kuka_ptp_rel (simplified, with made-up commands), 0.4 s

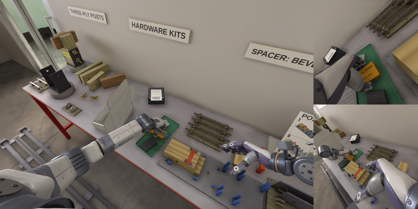R joints 10 59 -27 117 82 -49 39, 430 -167 224, -29 70 -65, 96 17 -24, 96, tips 15 -11 124, 21 103 125, 4 104 125, -12 105 122, -28 103 103. L joints 27 25 -44 77 25 -48 19, 591 152 22, 0 0 -100, -95 31 0, 47, tips 16 -16 125, 21 -79 125, 4 -78 125, -13 -78 121, -28 -75 109. Torso joints 846. Base. Head 17 46. Camera 127 24 759, 67 21 -72, 30 -96 0

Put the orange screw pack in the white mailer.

L: PTP_REL {A1 -0.12, A2 6.03, A3 3.17, A4 12.64, A5 1.71, A6 -6.46, A7 1.50}
L: GRIP(32.2)
